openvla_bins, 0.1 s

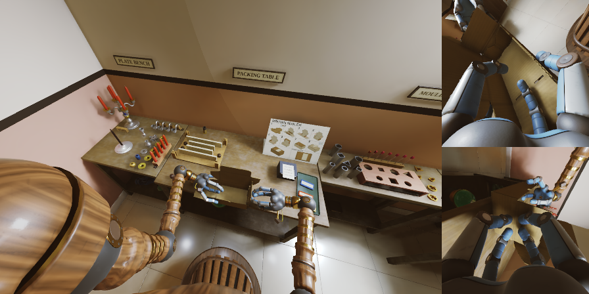R 205 312 910, -87 5 50, -12 -99 -11, 26, tips 0 -23 179, 23 0 178, 0 23 179, -22 0 178. L -14 292 978, 86 49 18, -31 75 -58, 129, tips 0 71 183, 35 0 179, -1 -77 183, -20 0 179. Base. Camera 1754, 0 -66 -75

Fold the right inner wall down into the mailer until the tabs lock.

127 127 128 129 128 127 34 128 128 128 128 128 128 128 128 128 128 128 128 128 128 128 128 128 128 149 128 128 128 128 128 128 128 128 128 128 128 128 128 128 128
